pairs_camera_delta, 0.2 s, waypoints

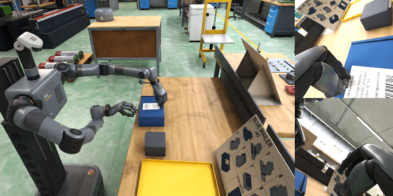R -85 88 1170, 88 45 16, 46 -70 -54, 26, tips 17 25 124, 25 68 125, 6 68 124, -14 68 121. L 82 37 1333, 4 85 53, -64 -38 66, 0, tips 15 -40 120, 24 -50 125, 6 -52 125, -13 -52 121. Base. Camera 843, -4 -85 -53

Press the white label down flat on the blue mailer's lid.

R: position x=-1 y=+0 z=+0 rotation rx=+0.0 ry=+0.0 rz=-0.1 grip=+1 thumb thumb_x=+0 thumb_y=+0 thumb_z=+0 index index_x=+0 index_y=+0 index_z=+0 middle middle_x=+0 middle_y=-1 middle_z=+0 ring ring_x=+0 ring_y=+0 ring_z=+0 | L: position x=-24 y=-10 z=-3 rotation rx=+0.0 ry=-1.3 rz=-0.8 thumb thumb_x=+1 thumb_y=+1 thumb_z=+1 index index_x=+0 index_y=-2 index_z=+0 middle middle_x=+0 middle_y=-1 middle_z=+0 ring ring_x=+0 ring_y=+0 ring_z=+0 | base forward=+0 left=+0 turn_left=+0.0
